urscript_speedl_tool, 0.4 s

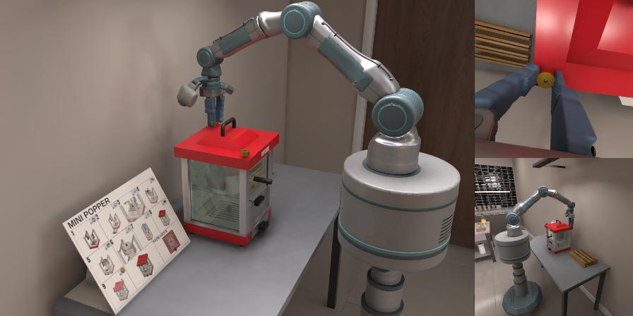R -93 598 1753, 1 100 -1, -55 0 -84, 27. Base. Camera 959, 0 39 92, 100 0 0

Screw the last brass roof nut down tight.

speedl(in_tool([-0.018, -0.005, 0.000, 0.01, 0.01, 1.30]), a=5)
rq_move(254)
set_base([0.000, 0.000, 0.000])
